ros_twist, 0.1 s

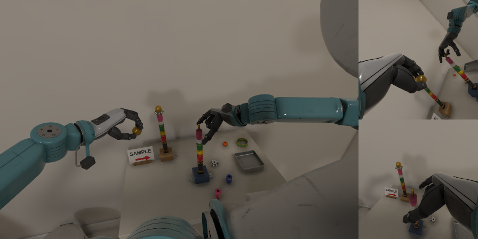R 523 121 248, 2 68 -74, 100 -1 3, 62, tips 15 -5 124, 15 100 125, 6 44 74. L 486 339 312, 43 -44 -79, -56 56 -62, 18, tips 15 -30 125, 24 -62 125, 6 -63 126. Base. Camera 23 213 635, 84 -3 -55, -9 -99 -9

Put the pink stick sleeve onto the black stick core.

right_twist: {linear: {x: 0.012, y: -0.132, z: -0.015}, angular: {x: -0.09, y: -0.05, z: 0.08}}
right_gripper: {position: 0.044}
right_thumb: {thumb_x: 0.001, thumb_y: 0.028, thumb_z: -0.045}
right_index: {index_x: -0.002, index_y: -0.042, index_z: -0.035}
right_middle: {middle_x: 0.000, middle_y: 0.000, middle_z: 0.000}
left_twist: {linear: {x: 0.000, y: 0.000, z: 0.000}, angular: {x: 0.00, y: 0.00, z: 0.00}}
left_gripper: {position: 0.003}
left_thumb: {thumb_x: 0.000, thumb_y: 0.000, thumb_z: 0.000}
left_index: {index_x: 0.000, index_y: 0.000, index_z: 0.000}
left_middle: {middle_x: 0.000, middle_y: 0.000, middle_z: 0.000}
cmd_vel: {linear: {x: 0.000, y: 0.000}, angular: {z: 0.00}}
